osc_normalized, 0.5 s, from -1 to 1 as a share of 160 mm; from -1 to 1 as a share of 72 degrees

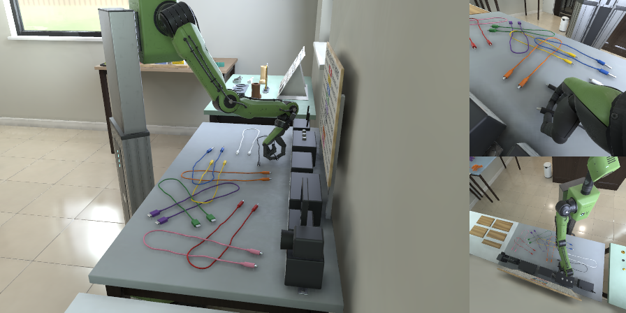R 417 -319 17, 8 -42 -91, -90 36 -24, 0, tips 18 35 106, 19 55 107, 6 44 63, -10 42 56. Base. Camera -375 -1499 663, 41 82 -41, 89 -45 0

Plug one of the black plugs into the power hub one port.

[0.144, 0.247, 0.414, -0.089, -0.360, -0.332, 1.00, 0.006, 0.029, -0.015, 0.007, -0.028, -0.019, 0.000, 0.000, 0.000, 0.000, 0.000, 0.000, 0.000, 0.000, 0.000]
